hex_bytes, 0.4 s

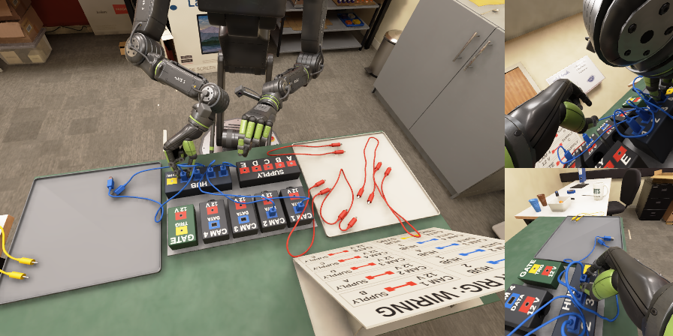R -167 558 356, 8 77 -64, -99 2 -11, 4, tips 16 30 124, 17 54 126, 6 46 62, -10 43 56, -22 41 51. L 0 476 377, -25 59 -76, 26 80 54, 12, tips 15 -27 124, 15 -66 125, 6 -43 74, -10 -41 66, -21 -39 59. Base. Camera 625, 4 82 56, 100 -5 0

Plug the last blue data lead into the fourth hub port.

7D47FC8257DB7F27D4FFF800800800800800800800800800800800800800800800800800800800800800DE9800800800800800800800800800800800800800800800800800800
